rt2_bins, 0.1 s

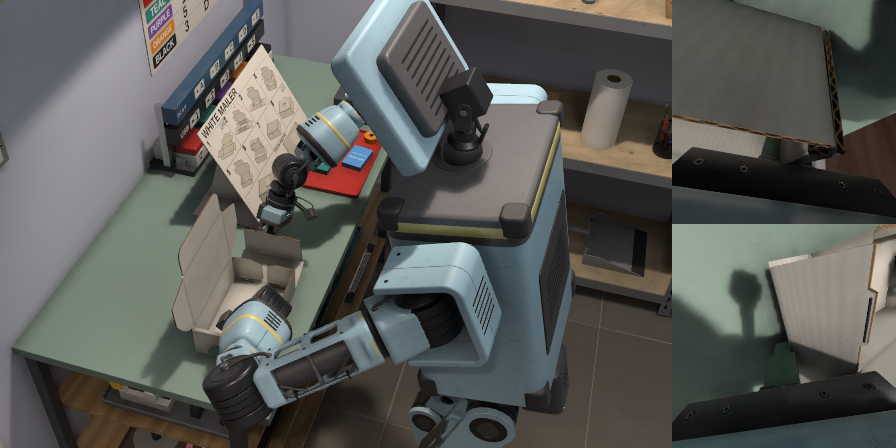R 504 -141 25, 11 48 -87, -7 88 48, 0. L 486 163 29, 61 5 -79, -8 100 0, 9. Base. Camera -148 1141 1447, 26 -69 -68, -94 -35 1

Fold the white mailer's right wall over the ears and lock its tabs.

0 127 134 136 136 123 125 254 128 128 128 128 128 128 234 128 128 128
